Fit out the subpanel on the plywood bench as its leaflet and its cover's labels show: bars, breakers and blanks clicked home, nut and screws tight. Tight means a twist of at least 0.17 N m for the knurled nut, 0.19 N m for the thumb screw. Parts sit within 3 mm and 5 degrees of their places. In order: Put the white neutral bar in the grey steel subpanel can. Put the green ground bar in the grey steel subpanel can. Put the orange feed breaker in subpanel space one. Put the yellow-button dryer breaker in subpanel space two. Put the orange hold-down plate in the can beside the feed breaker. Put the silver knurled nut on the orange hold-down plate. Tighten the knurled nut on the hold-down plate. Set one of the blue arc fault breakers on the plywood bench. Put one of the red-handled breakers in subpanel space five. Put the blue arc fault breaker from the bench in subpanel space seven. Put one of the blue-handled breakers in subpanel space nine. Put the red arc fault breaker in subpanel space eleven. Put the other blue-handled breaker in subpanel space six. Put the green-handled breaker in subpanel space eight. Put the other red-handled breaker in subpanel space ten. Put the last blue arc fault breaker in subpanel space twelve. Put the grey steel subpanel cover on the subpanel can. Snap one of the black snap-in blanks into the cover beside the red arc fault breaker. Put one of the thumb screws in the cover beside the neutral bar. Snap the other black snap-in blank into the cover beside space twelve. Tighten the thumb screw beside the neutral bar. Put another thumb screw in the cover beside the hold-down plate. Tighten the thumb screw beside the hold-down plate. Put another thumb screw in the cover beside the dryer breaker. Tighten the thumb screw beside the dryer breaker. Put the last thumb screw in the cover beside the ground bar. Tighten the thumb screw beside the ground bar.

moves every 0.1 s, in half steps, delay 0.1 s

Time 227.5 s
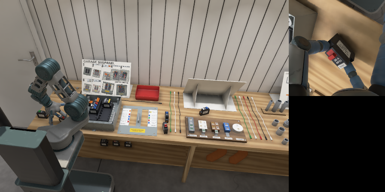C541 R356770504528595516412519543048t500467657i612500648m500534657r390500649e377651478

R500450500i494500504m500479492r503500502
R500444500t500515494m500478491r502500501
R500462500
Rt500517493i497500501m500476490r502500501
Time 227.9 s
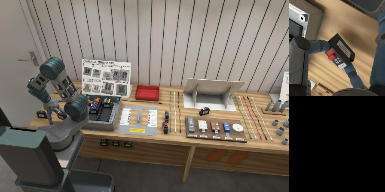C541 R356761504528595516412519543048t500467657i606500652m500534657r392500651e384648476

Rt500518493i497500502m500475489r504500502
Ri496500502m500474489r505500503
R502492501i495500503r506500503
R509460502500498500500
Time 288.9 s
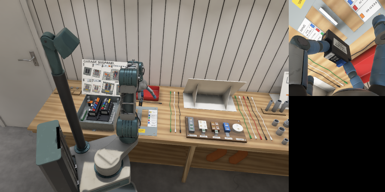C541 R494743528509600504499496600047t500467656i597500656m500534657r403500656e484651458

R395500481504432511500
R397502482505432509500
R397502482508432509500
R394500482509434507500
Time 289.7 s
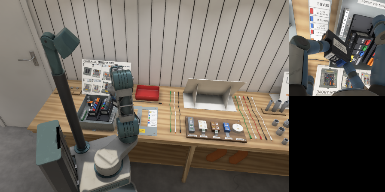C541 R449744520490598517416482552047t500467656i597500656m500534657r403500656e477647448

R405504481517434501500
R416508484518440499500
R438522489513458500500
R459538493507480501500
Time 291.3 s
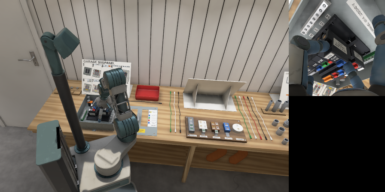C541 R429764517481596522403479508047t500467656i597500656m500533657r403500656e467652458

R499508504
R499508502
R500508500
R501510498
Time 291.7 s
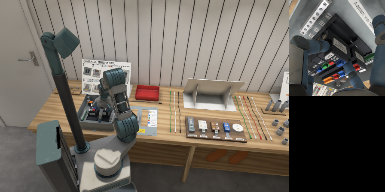C541 R429766518481596522403479508047t500467656i597500656m500533657r403500656e466653460

R501510498
R500510500
R500510500
R500510500
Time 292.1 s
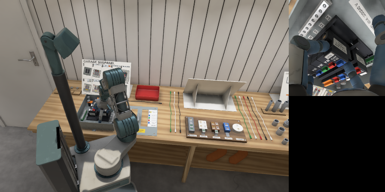C541 R429769518481596522403479508047t500467656i597500656m500533657r403500656e465653461

R501508498
R501508498
R501510498
R501514498
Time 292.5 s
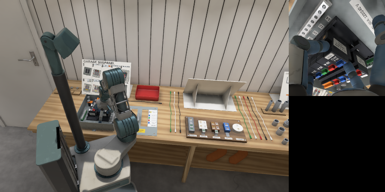C541 R429770518481595523403478508047t500467656i597500656m500534657r403500656e465654462

R501518498
R500520500t500510497m500473487
R500524500498500499500t500513496m500476490
R500526497
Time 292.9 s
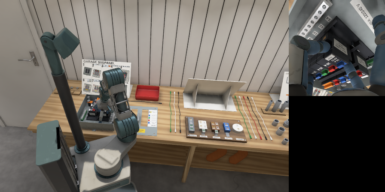C541 R429771518480595524403478508047t500468655i597500656m500534656r403500656e465654462

R498528499
R499500502498500499500
hold
hold
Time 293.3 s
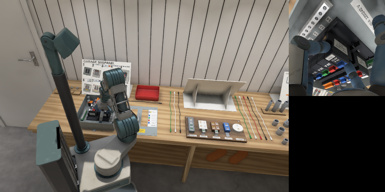C541 R429770518480595523403478508047t500469655i597500656m500535657r403500656e465654462

hold
hold
hold
R497498500498500499500
R498496499
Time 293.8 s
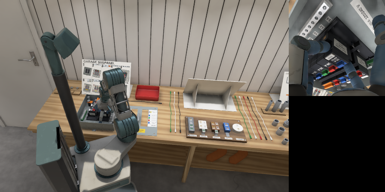C541 R429770518481595523403479508047t500468656i597500656m500535657r403500656e465654462

R498496499
R498496499
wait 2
R498498499t500507498m500488496
R498500499t500501500m500501500
Rt500498500m500502500
R500492500t500499500m500501500
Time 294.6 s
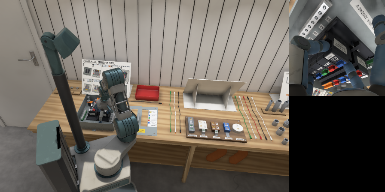C541 R429770518481596523403479508049t500466656i597500656m500534657r403500656e465654462

R503458500t500498500m500503500
R511426499499504502500t500497500i502500499m500505500r498500499
R544438496490526503500t500483500i513500493m500517500r486500492
R578470495482550503500t500483501i515500492r482500490
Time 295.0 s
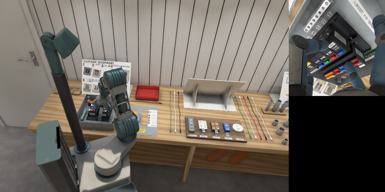C541 R433759518482596522404478516062t500460657i600500654m500541657r400500654e470650455

R597492498479564504500i518500489m500512500r482500489
R602498494479568504500i516500489r486500490
R603502493480568502500t500498500i512500491
R605502494482568501500i507500494r494500494
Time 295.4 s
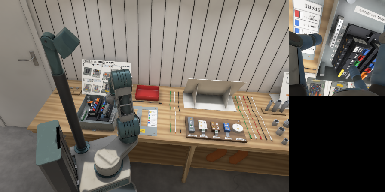C541 R454758516488598515424481562086t500447657i620500642m500553657r380500642e478649453

R603500495483566499500r496500496
R603500495483568496500i502500498
R602500494484568495500
R602500494487568494500r499500499
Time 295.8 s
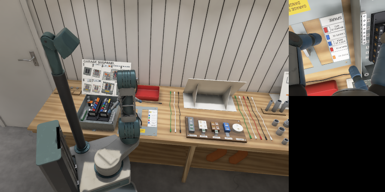C541 R476758515495600507465492593087t500447657i624500639m500553657r377500639e484650453

R596502495489566494500
R586510495489562494500
R555530498494538495500
R526550500497514498500
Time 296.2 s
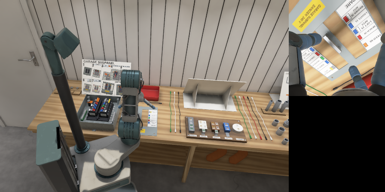C541 R494761514500600501506499600087t500447657i624500638m500553657r376500638e488652457

R507562498
R501560498
R500536500
R500512500
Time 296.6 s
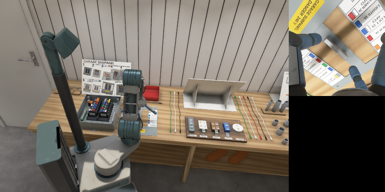C541 R495772514500600500507500600087t500447657i624500638m500553657r376500638e489656464

hold
hold
R501524498
R500546497
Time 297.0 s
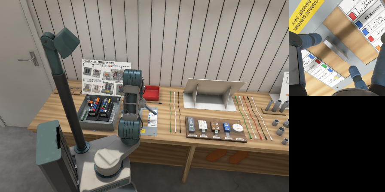C541 R495774514500600500506500600087t500447657i624500638m500553657r376500638e490656465

R500548497
R500536500
R500520500
R500506500
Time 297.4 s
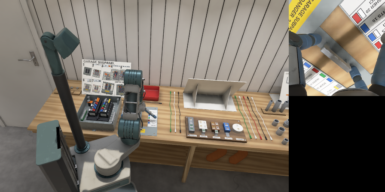C541 R495782514500600500506500600087t500447657i624500638m500553657r376500638e490660470

hold
Rt500506500m500494500
Rt500512500m500488500
Rt500512500m500488500
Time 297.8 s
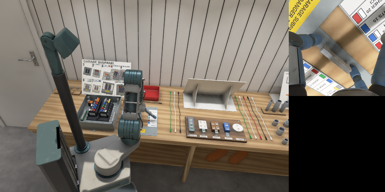C541 R495782514500600500506500600077t500452657i624500638m500548657r376500638e490660470

Rt500511500m500489500
Rt500508498i499500501m500486497r501500501
Rt500520492i496500503m500467487r504500503
Rt500532485i493500506m500452474r507500506
Ri493500506m500451473r507500506
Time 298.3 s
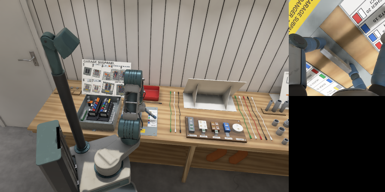C541 R495782514500600500506500600065t500458657i622500640m500543657r379500640e490660470

Rt500533485i493500505m500450472r507500505
Ri493500505m500450473r507500505
Ri493500505r507500505
Rt500533486i493500505r507500505
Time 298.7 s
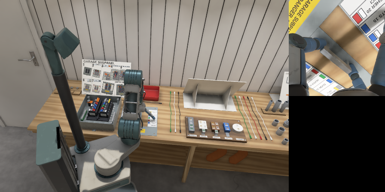C541 R495782513500600501506499600064t500459656i613500647m500542657r387500647e490660470

Ri493500505r507500505
R500494500i493500504r507500504
R500490500
R500480500
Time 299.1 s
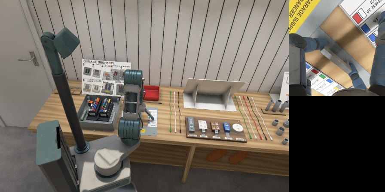C541 R495782514500600500506499600064t500459656i605500652m500543657r395500653e490660469

R500466500i496500502m500450472r504500502
R500448500i495500502r504500502
R500432500
R500450500
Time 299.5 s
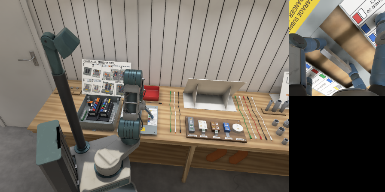C541 R495775514500600500506500600064t500459656i600500655m500543657r400500655e489655464

R500478500i498500501r503500501
hold
R500494500
R500486497
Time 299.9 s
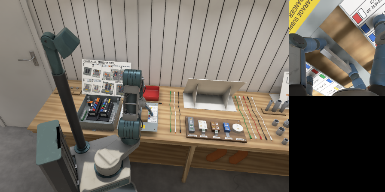C541 R495771514500600500506500600064t500459656i597500656m500543657r403500656e489655462

R496454499
R485426503
R454434507
R423464510500502500500
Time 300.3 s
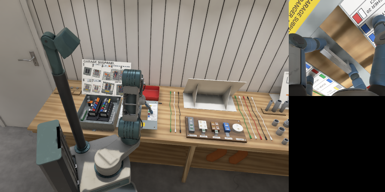C541 R493761514500600501507499600064t500459656i597500656m500543657r403500656e487651457

R402488514
R396494515500502500500
R396494515
R395494516500502500500
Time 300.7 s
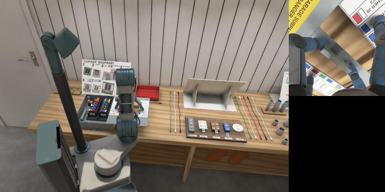C541 R472759517500600501508499600064t500459656i597500656m500543657r403500656e476651460

R396496515
R396494515
R396494515
R395494516
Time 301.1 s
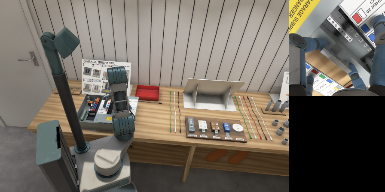C541 R450759521501600501509499600064t500459656i597500656m500543657r403500656e464652465

R397494517
R398494516
R404496515
R415500514
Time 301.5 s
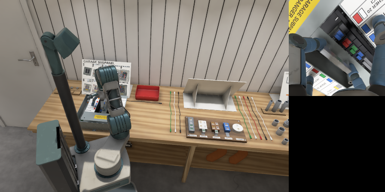C541 R428759524501600500509500600064t500459656i597500656m500543657r403500656e452656470

R448500507
hold
hold
hold
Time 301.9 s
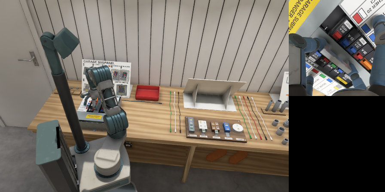C541 R418760526501600501509499600064t500459656i597500656m500543657r403500656e447657472

hold
hold
hold
R502492497
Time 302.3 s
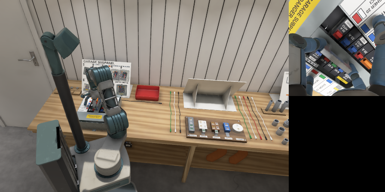C541 R418760526500600501509499600064t500459656i597500656m500543657r403500656e448657472

hold
hold
hold
R498494499
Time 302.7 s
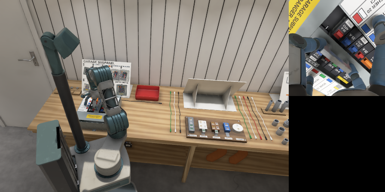C541 R419760526500600501509499600064t500459656i597500656m500543657r403500656e448657471

R498498499
R500504500
R500506500498500499500
R501504498
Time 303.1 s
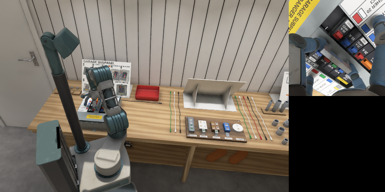C541 R418762526500600501509499600064t500459656i597500656m500543657r403500656e447658472

R498504499
R500504500501500498500
R500506500
R500506497
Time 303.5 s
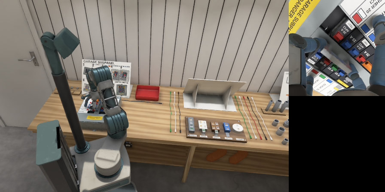C541 R418764526502600501509499600064t500459656i597500656m500543657r403500656e446658473

R500504497
R501504498
R500504500
R501504498
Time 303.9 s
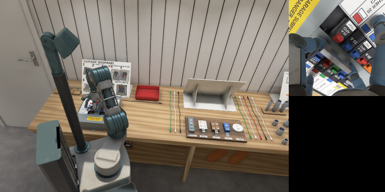C541 R418766526502600501509499600064t500459656i597500656m500542657r403500656e446659474

R500508500
R500512500
R500494500
hold
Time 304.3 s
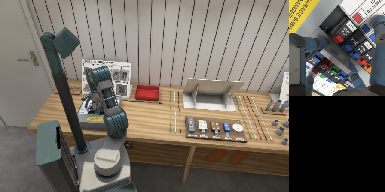C541 R418767526501600501509499600064t500459656i597500656m500542657r403500656e446659474

Rt500532487m500450471
hold
hold
hold
R501502498t500520493m500467486
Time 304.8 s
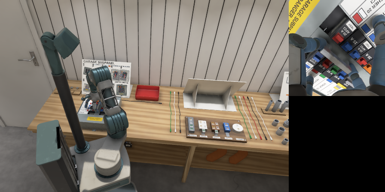C541 R418766526502600501509499600064t500459657i597500656m500542657r403500656e446659474

Rt500503499m500494498
Rt500498500m500502500
R501496498t500496500m500503500
R501472498t500492500i505500498m500507500r495500498
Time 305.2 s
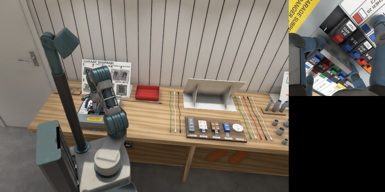C541 R418766526502600501509499600070t500456657i597500656m500546657r403500656e446659474

R500444500t500491501i514500492m500508500r484500491
R500430500i515500491m500507500r482500489
R500434500t500497501i517500489m500503500r483500489
R500460500i513500491r488500491
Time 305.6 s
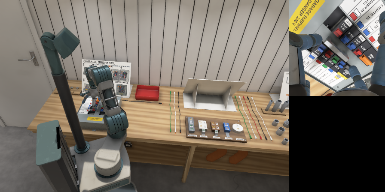C541 R418753526501600501509499600087t500447658i612500647m500553657r386500646e448655469

Ri511500492m500499500r491500493
Ri506500494r494500495
hold
Ri502500498
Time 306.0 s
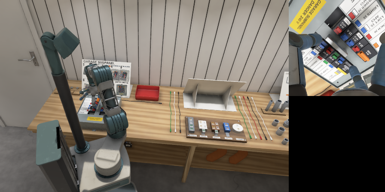C541 R418752526502600501509499600086t500447658i623500639m500553657r377500639e448655469

B496500501
Ri501500499 B489500503
B480500506
R497498498 B472500510
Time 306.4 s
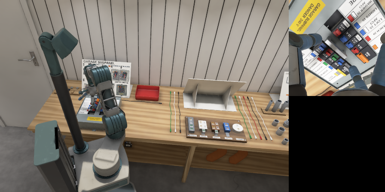C541 R414752524501600501509499600086t500447658i624500638m500553657r376500638e444655467

B465499513
B459499516
R498500499 B452499515
B446499515
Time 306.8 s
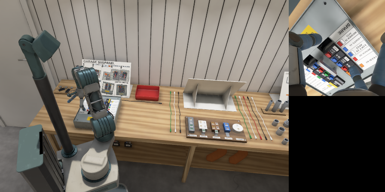C541 R393752517501600501505499600086t500447658i624500638m500553657r376500638e425655460

B441498516
B438498518
B434498517
B432498516
